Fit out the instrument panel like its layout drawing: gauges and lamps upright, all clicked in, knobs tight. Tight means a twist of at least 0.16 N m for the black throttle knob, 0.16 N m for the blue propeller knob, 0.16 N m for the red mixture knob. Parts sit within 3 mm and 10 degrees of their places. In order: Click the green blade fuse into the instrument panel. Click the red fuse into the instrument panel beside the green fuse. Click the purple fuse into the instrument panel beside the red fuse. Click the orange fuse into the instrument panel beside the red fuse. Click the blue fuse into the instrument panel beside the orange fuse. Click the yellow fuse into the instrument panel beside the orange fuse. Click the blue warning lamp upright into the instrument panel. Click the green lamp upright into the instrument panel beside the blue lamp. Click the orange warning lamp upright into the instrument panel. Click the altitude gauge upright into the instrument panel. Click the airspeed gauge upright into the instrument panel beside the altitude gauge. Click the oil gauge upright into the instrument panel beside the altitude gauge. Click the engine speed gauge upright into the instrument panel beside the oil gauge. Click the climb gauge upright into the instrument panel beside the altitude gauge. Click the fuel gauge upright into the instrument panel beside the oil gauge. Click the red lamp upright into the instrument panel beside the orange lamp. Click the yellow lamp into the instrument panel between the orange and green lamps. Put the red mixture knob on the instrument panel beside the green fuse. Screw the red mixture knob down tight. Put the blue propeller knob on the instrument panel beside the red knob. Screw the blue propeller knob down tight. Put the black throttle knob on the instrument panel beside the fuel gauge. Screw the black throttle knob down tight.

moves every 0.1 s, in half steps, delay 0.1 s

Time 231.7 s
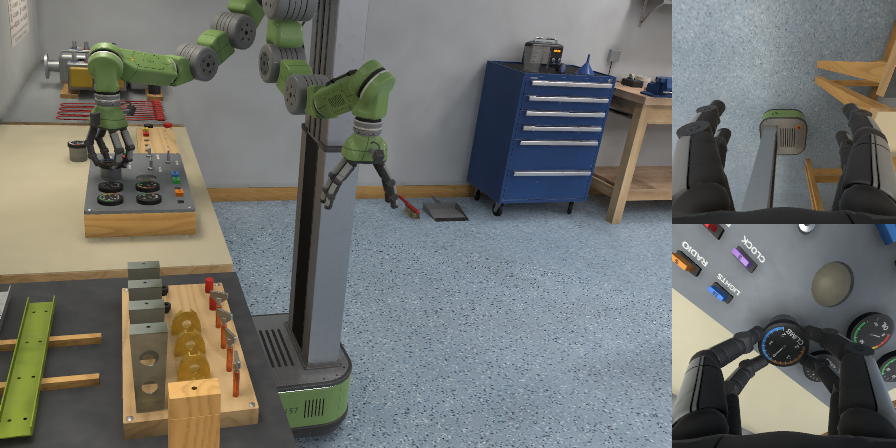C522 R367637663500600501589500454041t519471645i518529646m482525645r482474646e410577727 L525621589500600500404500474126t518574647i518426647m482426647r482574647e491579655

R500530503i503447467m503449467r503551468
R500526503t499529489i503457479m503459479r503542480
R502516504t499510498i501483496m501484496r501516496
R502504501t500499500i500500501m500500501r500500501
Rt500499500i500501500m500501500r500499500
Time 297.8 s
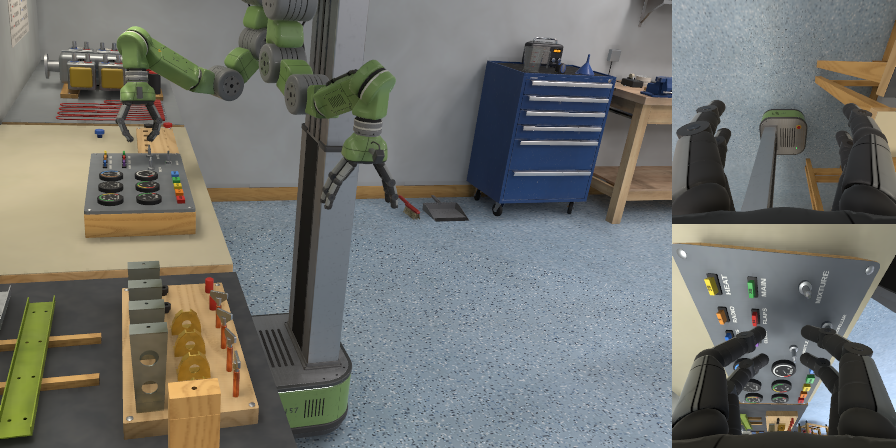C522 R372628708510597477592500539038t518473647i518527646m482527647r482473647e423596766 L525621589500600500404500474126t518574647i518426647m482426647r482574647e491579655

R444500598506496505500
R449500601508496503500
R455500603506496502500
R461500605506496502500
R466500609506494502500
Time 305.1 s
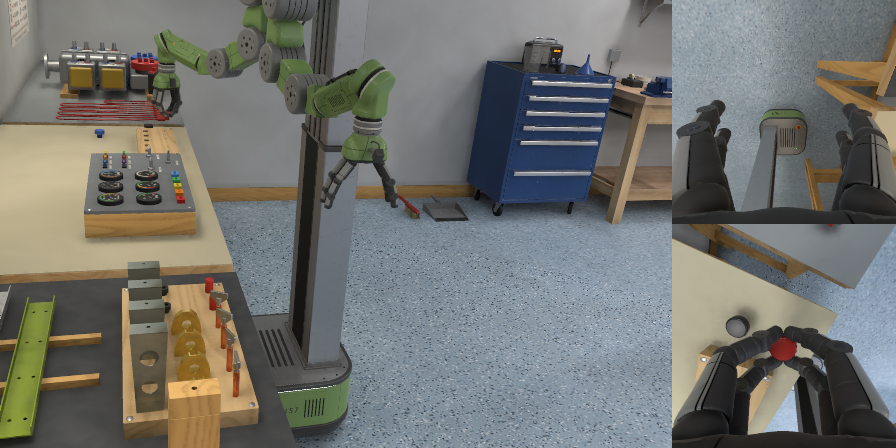C522 R359641853499600500572500569000t519492645i518508645m482507645r482491646e419586804 L525620589500600500404500474126t518574647i518426647m482426647r482574647e491579655

R494424436500470497500
R492440420498470499500
R490458409498470499500
R488474400498470499500
R489486396498470499500
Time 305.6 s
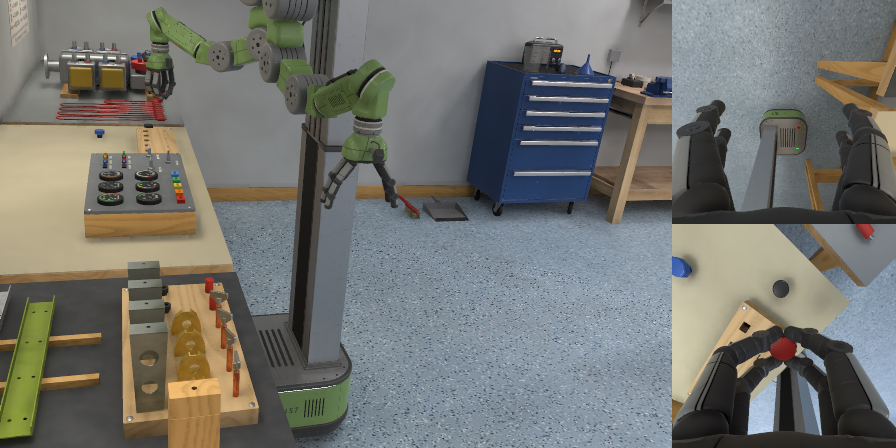C522 R357625833499600501551499586000t519492645i518508645m482507645r482491646e423581795 L525621589500600500404500474126t518574647i518426647m482426647r482574647e491579655

R489494396498468499500
R491500397497468498500
R491502397497470498500
R489502396498470499500
R488500397497470500500
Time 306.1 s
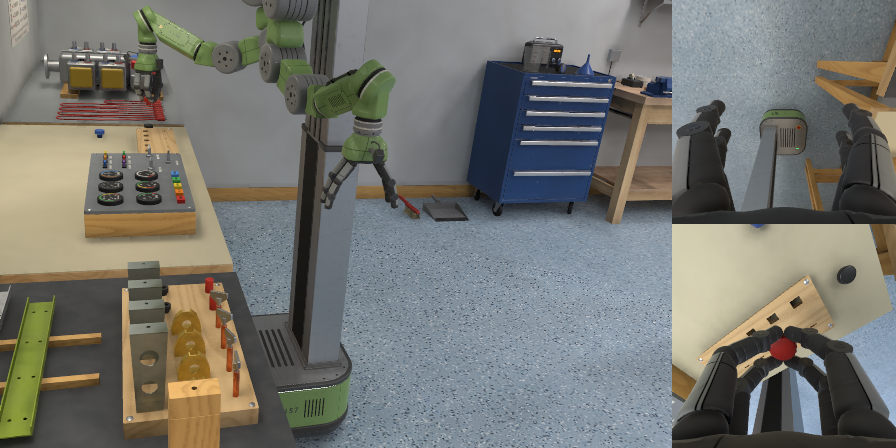C522 R354624801500600501521499598000t519492645i518508645m482507645r482491646e426581786 L525621589500600500404500474126t518574647i518426647m482426647r482574647e491579655

R491500397497470500500
R495500398497470500500
R501500400497470500500
R507500399497470500500
R512500398500470500500
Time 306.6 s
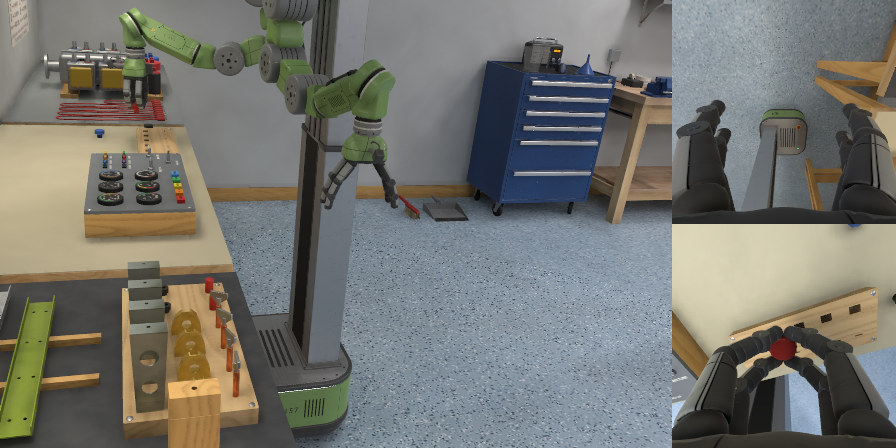C522 R352624776500600501496499600000t519492645i518508645m482507645r482491646e427581780 L525621589500600500404500474126t518574647i518426647m482426647r482574647e491579655

R518500400500470500500
R524498402497470500500
R530498404496470499500
R537500405497470500500
R543500407498472499500
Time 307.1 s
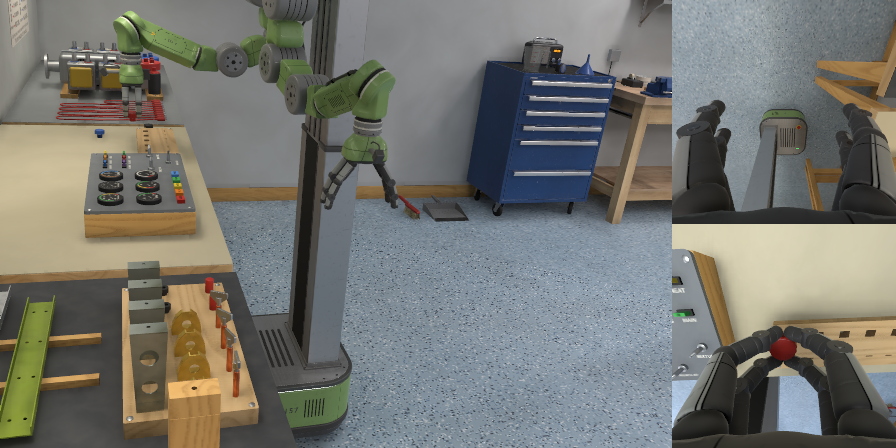C522 R360624745500600501465499594000t519492645i518508645m482507645r482491646e428581774 L525621589500600500404500474126t518574647i518426647m482426647r482574647e491579655

R550500410498472499500
R555500414497470500500
R556502420497470500500
R552504432498474499500
R546506447498480499500
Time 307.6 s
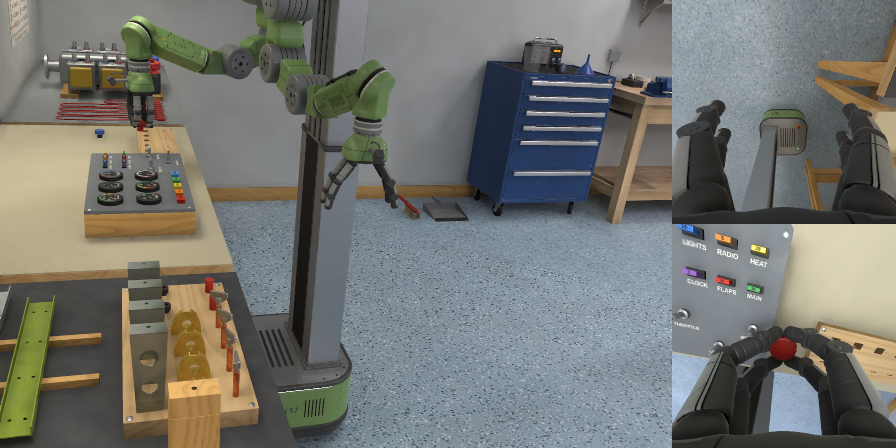C522 R372624723499600501443499582000t519492645i518508645m482507645r482491646e431581769 L525621589500600500404500474126t518574647i518426647m482426647r482574647e491579655

R532508466498488499500
R519510481498492499500
R507510493
R503508500
hold
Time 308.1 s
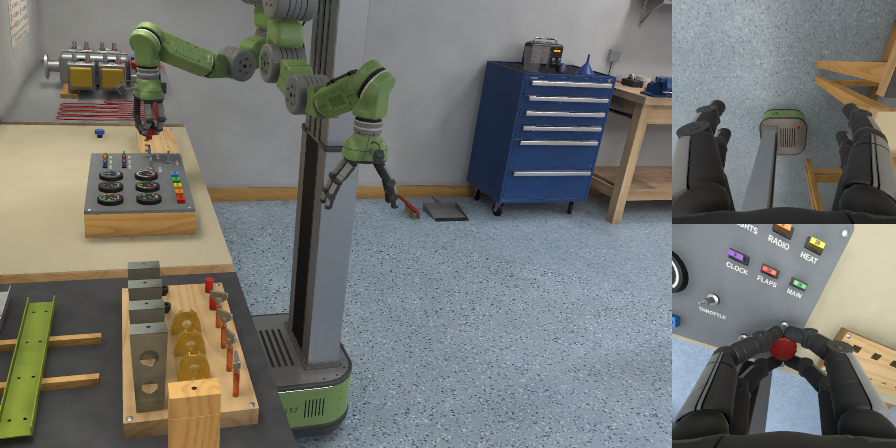C522 R378627716500600501436499576000t519492645i518508645m482507645r482491646e432583768 L525621589500600500404500474126t518574647i518426647m482426647r482574647e491579655

R500502503
hold
hold
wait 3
R501500506
hold
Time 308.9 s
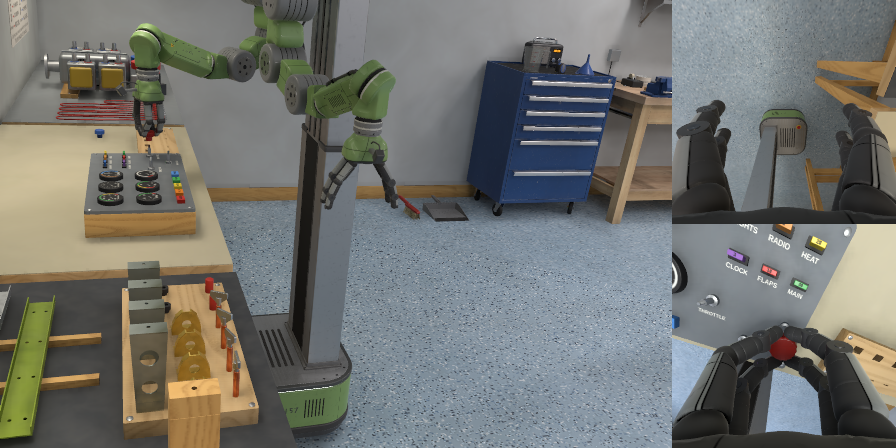C522 R378627716500600500436500577000t519492645i518508645m482507645r482491646e432583768 L525621589500600500404500474126t518574647i518426647m482426647r482574647e491579655

hold
hold
R500508503
R499514504
R499514504
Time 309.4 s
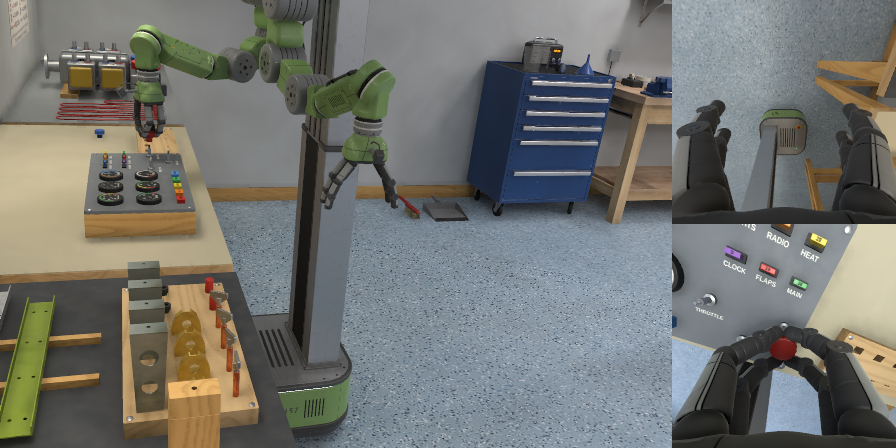C522 R378629717500600500436500577000t519492645i518508645m482507645r482491646e433584769 L525621589500600500404500474126t518574647i518426647m482426647r482574647e491579655

R500512503
R502512501
R502510501
R502508504
hold
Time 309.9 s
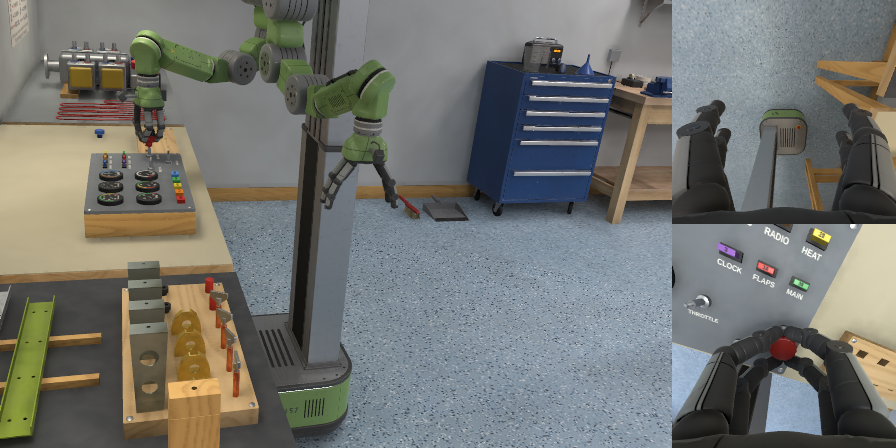C522 R378632717500600500436500577000t519492645i518508645m482507645r482491646e433585769 L525621589500600500404500474126t518574647i518426647m482426647r482574647e491579655

R500500503
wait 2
R502500501
R502500501500508500500
R502500501500546500500
R502500501500586500500
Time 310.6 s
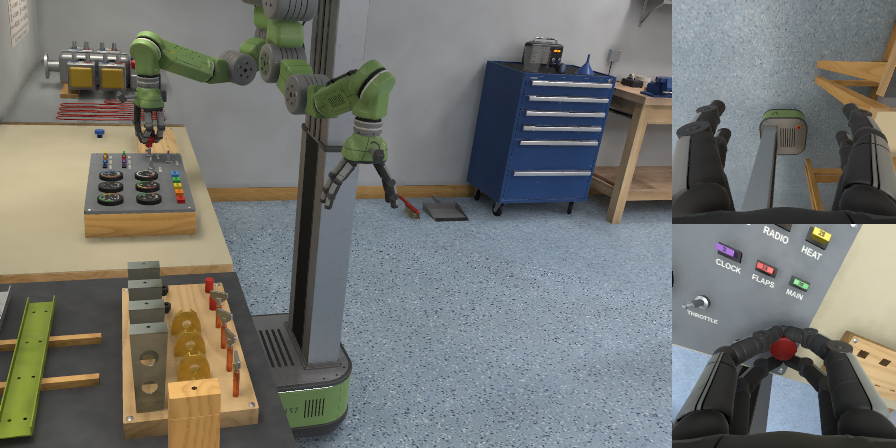C522 R378632717500600500448500585000t519492645i518508645m482507645r482491646e433586769 L525621589500600500404500474126t518574647i518426647m482426647r482574647e491579655

R502500501500604500500
R502500501499608502500
R502500501499608502500
R500500500500606500500
R500500500501608498500
